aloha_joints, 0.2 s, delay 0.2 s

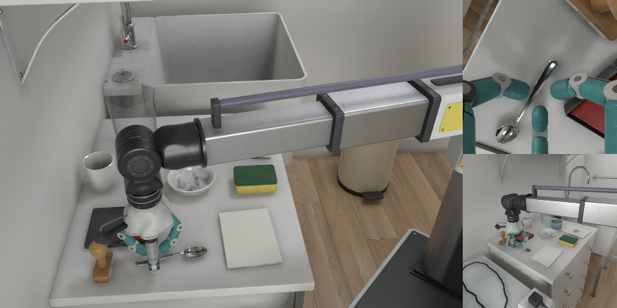R joints 34 154 201 0 -90 94, 712 -441 10, 1 0 -100, -61 -79 0, 25, tips 0 -20 132, 18 10 133, -18 10 133. Torso joints 576. Camera 1058 67 699, -60 -53 -60, -66 75 -1
[0.589, 0.154, 0.201, 0.004, -1.568, 1.634, 0.17, 0.000, -0.020, 0.132, 0.018, 0.010, 0.133, -0.018, 0.010, 0.133, 0.576]

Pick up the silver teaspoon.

[0.589, 0.154, 0.201, 0.005, -1.568, 1.634, 0.17, 0.000, -0.020, 0.132, 0.018, 0.010, 0.133, -0.018, 0.010, 0.133, 0.564]
